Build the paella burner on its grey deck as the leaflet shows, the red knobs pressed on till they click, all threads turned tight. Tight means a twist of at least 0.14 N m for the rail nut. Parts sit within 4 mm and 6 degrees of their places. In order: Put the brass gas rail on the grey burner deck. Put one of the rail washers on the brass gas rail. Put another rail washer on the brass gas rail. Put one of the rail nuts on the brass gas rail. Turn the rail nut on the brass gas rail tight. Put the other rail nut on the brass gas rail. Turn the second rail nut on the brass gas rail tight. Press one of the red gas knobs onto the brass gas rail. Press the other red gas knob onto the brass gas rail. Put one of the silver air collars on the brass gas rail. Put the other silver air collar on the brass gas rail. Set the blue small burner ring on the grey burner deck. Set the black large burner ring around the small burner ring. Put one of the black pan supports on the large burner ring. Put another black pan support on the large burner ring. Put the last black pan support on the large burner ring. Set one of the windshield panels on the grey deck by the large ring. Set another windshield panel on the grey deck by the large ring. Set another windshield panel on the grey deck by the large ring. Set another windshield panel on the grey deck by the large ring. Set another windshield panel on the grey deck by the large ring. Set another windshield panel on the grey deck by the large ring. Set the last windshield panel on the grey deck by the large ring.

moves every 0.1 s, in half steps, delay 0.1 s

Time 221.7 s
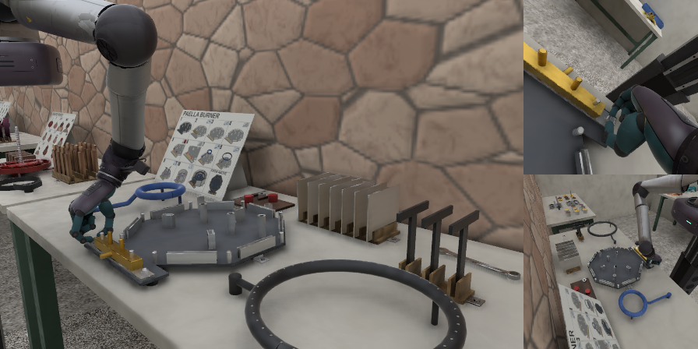C512 R402584474500600500425500434003t518533606i518558608m506544566r490540558l479540553e443477434

R502498500500656500500t501516491i503484489m500501498r500501498
R502498498500616500500r499501499l500501499e388504391
R500498498500568500500r499501499
hold
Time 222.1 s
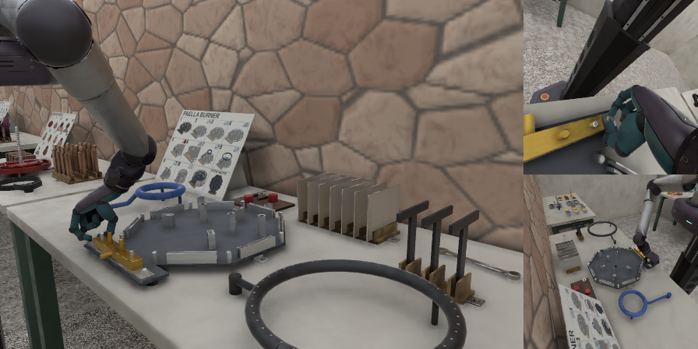C512 R403584475500600500400500504003t516533606i519558608m506545563r490542556l478542551e425478410

hold
hold
hold
R498498498500498500500t503513494i502487492r500501500
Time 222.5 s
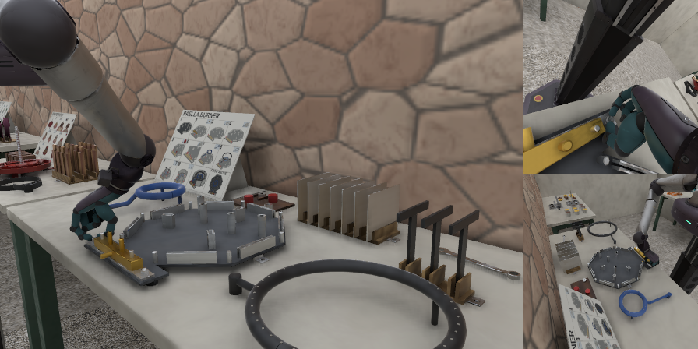C512 R403584475500600500401500512003t516533606i519558608m506545563r490542556l478542551e421478407

R498498498500486500500t501504498i500495498
R498498498500446500500t500499500i500501500r500499500
R496498496500400500500t500497500i501503500r500499500
R496498498500366500500t499495500i500505500e618498629
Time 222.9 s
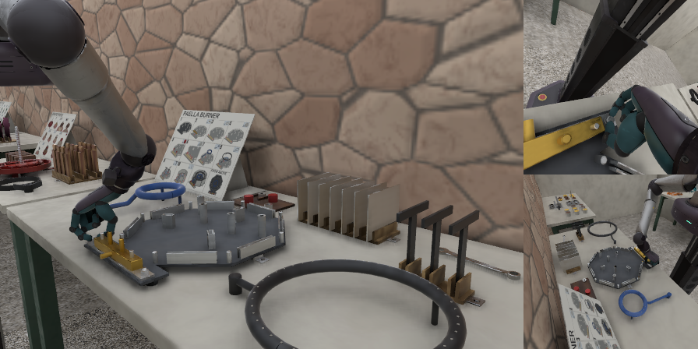C512 R403584474500600500400500498004t516533606i519559608m506545563r490542556l478542551e423478409

R498498498500350500500i500504500
R500498498500344500500e603502664
R500498498498342500500t501501500i500502500m500499505r500500503l501498502
R500496498498342500500i499501500m500500506r500499504l500499503e571506678
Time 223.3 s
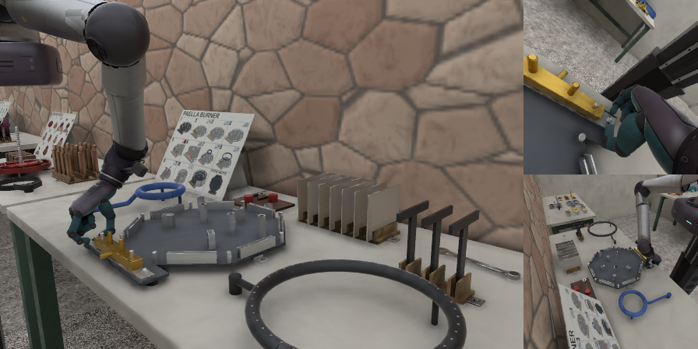C512 R402584474500600501432500426011t516528606i519563608m506545563r490541556l478542551e441477430

R500496500500350498500m500500506r500499507l501498506
R500496500500390498500m500500506l500499504
R500496500500436500500t501500500m500499505r500500504l500500503
Rr500500502l500500502
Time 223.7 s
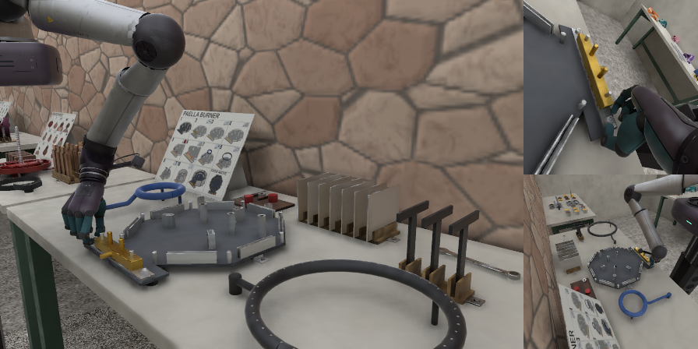C512 R402584474500600500500500400009t517530606i518564608m506544572r490540564l478540557e451478456

Rr500500502
Ri500500499
Rl500500501
Rt500505500i501495500
hold
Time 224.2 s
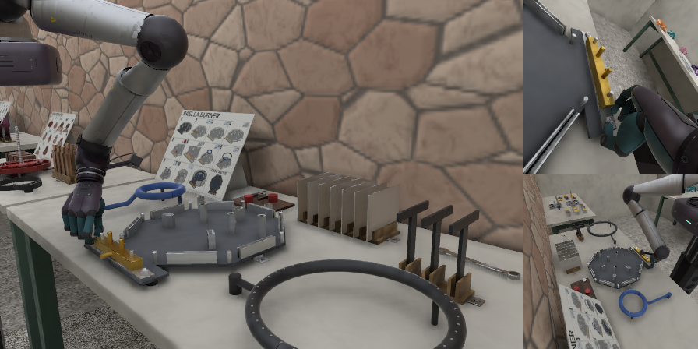C512 R402584474499600500507500400009t517529606i518564608m506543574r490540566l478539559e452478460

Ri501495500
Rt500498500i500494500
Ri500494499
Rt500502498i500497498
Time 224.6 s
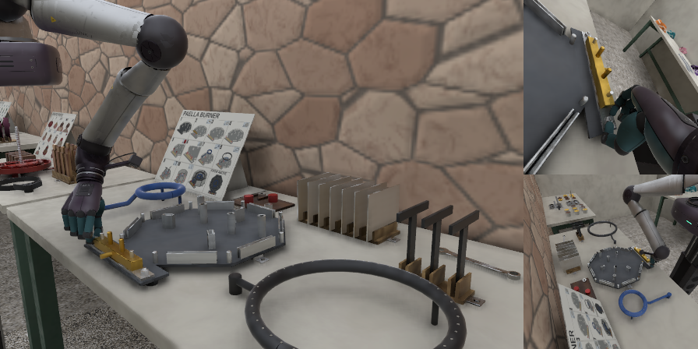C512 R402584474499600500507500400004t518532607i518559609m506543574r490540566l478540559e452478460

Rt501510495i502491494m500500498r500500498l501500498
Rt502516492i503486490m500500497r500500497
R498498500500508498500t502517491i504484490m500500497r500500497l501500497
R498498500500548498500t503518490i504483489m500500497r500500497
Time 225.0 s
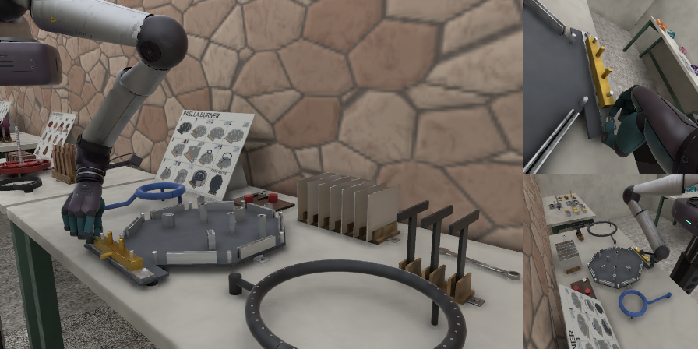C512 R402584474499600500507500400002t517533606i519557608m506543572r490540564l479540558e452478460

R498498500500596500500m500500497r500500497l501500498e474496388
R498498500500634500500t503516491i504484490m500500497r500500497l500500498
R498498502500652500500t502514492i503485491m500500497r500500497l500500498e434500324
R498498502500660500500t503516491i504484490m500500497l500500498
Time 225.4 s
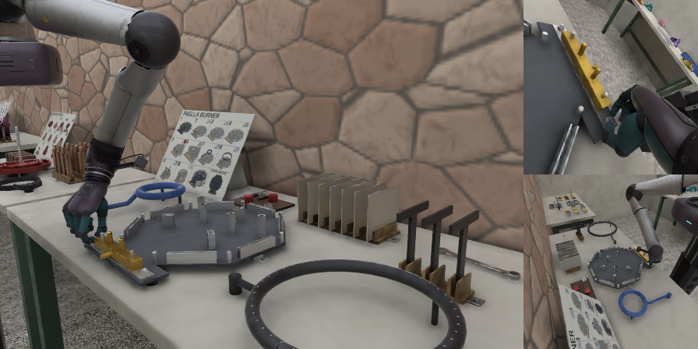C512 R402584474500600500468500405002t517534606i518557608m507543568r490540561l479540555e449477447

R500498502500662500500t503518489i504483488m500500497r500501497l500501498
R500498502500664500500l500501498e372504332
R500498502500656500500m500501498
R500498500500614500500r500501499l500501499
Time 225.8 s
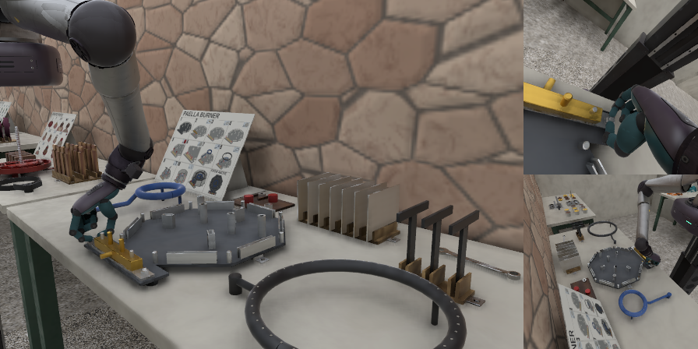C512 R402584475500600500407500463002t517534607i518557608m507543564r490541557l479541552e435477420

R500498500500566500500
hold
Rm500501499r499501499
R498498498502504500500
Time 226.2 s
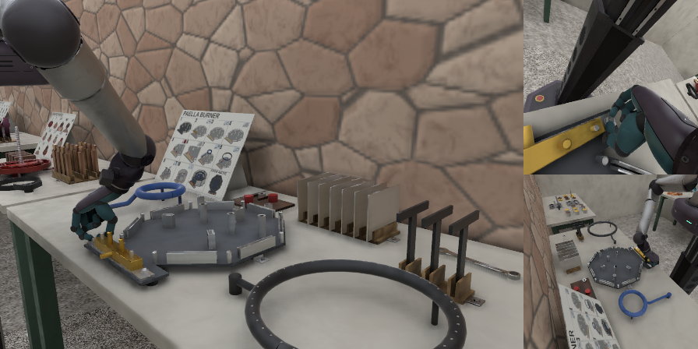C512 R403584475500600500401500511002t517534607i518557608m507544563r490542557l478541551e421478407

Rt503514492i503486491r500501499
Rt503509495i502490495m500500499r500501499l500501499
Rt503510494i502490494
Rt502508495i502491495
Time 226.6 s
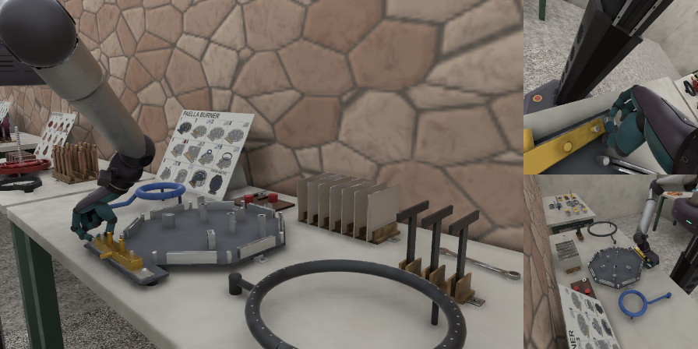C512 R403584475500600501401500513003t517534607i519557608m507545562r490543556l478542551e420478407

R498500498498496500500t500503499i500497499m500500501l500499501
R498500498498484500500t500499500i500501500
R498500496500444500500t500496500i499503500
R496498498500400500500t500494500i499505499e592500589
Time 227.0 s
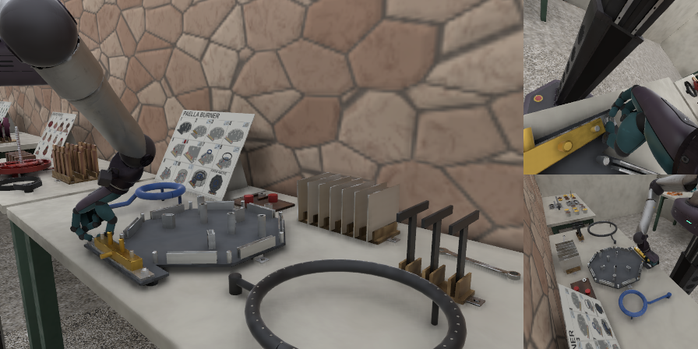C512 R403584475500600500401500510003t517533607i518558609m507545562r490543555l478542551e421478407

R498498498500366500500i499507499m500499505r500499502l501498502
R498498500500350500500t501499500i500504500m500499506r500498506l501499502e616500649
R500498498500344500500t501502500m500500506r500499504l501499505
R500496498498342500500m500500506r500499506e588504672
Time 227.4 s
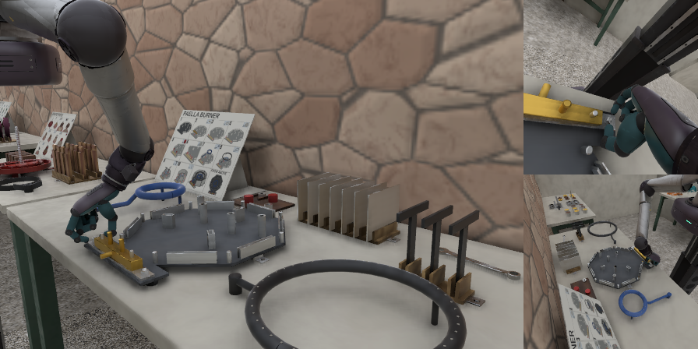C512 R402584474500600501413500451012t517528607i518564608m507544567r490542558l478540553e437477423

R500496498498342500500m500499505r500499505
R500496498498350498500m500499504r500499505l500500502
R500496500500390498500r500500502
Rr500500501l500500502
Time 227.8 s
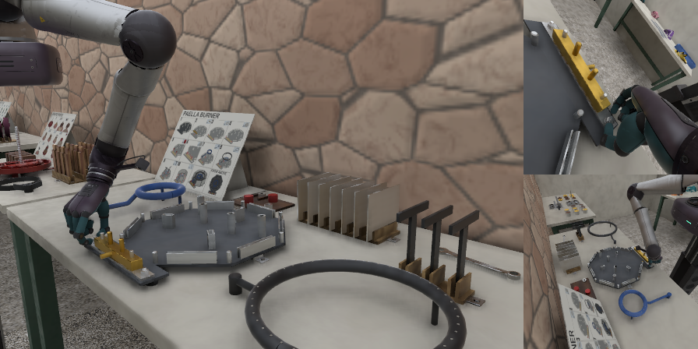C512 R402584474499600500479500402009t518530607i518564608m507543573r490540565l478540557e450478450

R500496500500474500500
hold
Rl501499501
hold
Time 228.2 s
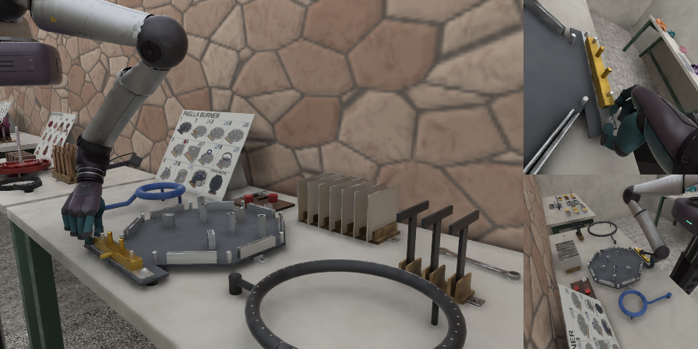C512 R402584474499600500507500400009t518530607i518564608m507543574r490540566l478540559e452478460

R498498498t500505500i500494500
hold
Ri501494500
Rt500498499i501494499
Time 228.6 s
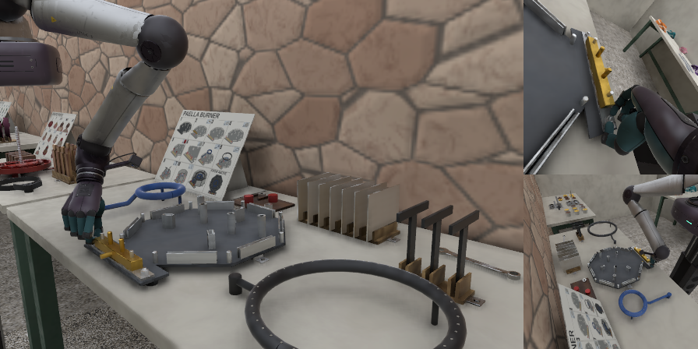C512 R402584474500600500507500400004t517533607i518560609m507543574r490540566l479539560e452478460

Ri501494499
Rt501505497i501494496m500500499r500500499l500500499
Rt501514494i502489493m500500497r500500497l500500497
Rt502519490i503485488l501500497
R500498500500508500500t501515492i503486490m500500497r500500497
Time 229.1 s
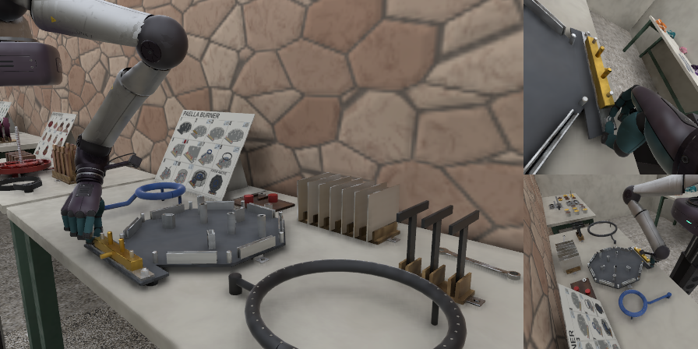C512 R402584474499600500507500400002t518533606i518557608m507543573r490540565l479539558e452478460

R500496498500548500500t501513494i503486491m500500497r500500497l501501497e490496439
R500496498500596500500t501515493i503484490m500500497
R498496500500634500500t502516491i503483488m500500497r500500497l500500498e456494344
R498496500500652500500t502517490i504482487m500500497r500501497l500500498
